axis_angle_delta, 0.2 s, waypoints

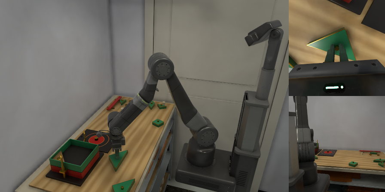R 485 151 47, 0 0 -100, 45 -89 0, 12. Base. Camera 19 1073 896, 29 -85 -43, -95 -32 0

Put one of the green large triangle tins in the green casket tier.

position: 0.2 0.2 2.6; rotation: 0.51 -0.75 0.42 0.1; gripper: 0.0
base: 0.0 0.0 0.0
